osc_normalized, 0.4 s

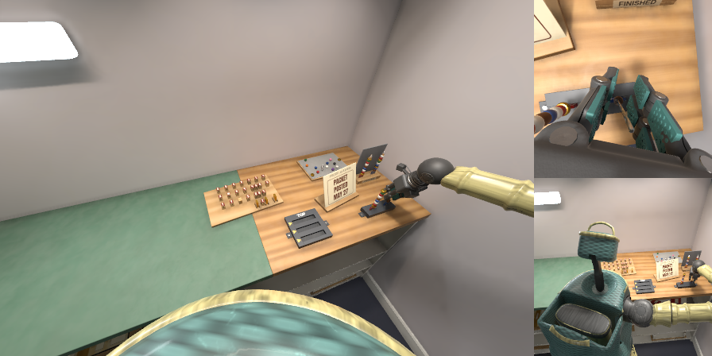R 731 -456 82, 40 3 -92, 8 -100 0, 24. Base. Camera 133 10 668, 73 10 -68, 14 -99 0

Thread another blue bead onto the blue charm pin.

[0.001, 0.000, 0.406, 0.000, 0.000, 0.000, 0.56, 0.000, 0.000, 0.000]
